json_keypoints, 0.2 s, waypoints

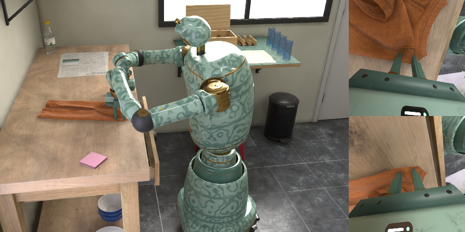R 477 -110 897, 1 9 -100, -98 18 0, 28. L 501 27 897, -2 -8 -100, -98 19 0, 26. Base. Camera 504 1521 1737, -15 -86 -49, -99 16 1
{"right": {"points": [475.7, -120.8, 1016.6, 500.7, -114.4, 897.0, 453.8, -105.8, 897.2]}, "left": {"points": [502.7, 37.0, 1016.5, 478.3, 31.7, 896.9, 523.2, 23.2, 896.9]}, "base": [0.0, 0.0, 0.000]}

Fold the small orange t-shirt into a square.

{"right": {"points": [476.2, -120.8, 1014.0, 500.9, -114.5, 894.4, 454.1, -105.7, 894.6]}, "left": {"points": [503.4, 37.1, 1013.0, 478.9, 31.8, 893.4, 523.4, 23.4, 893.3]}, "base": [-0.1, 0.2, 0.000]}
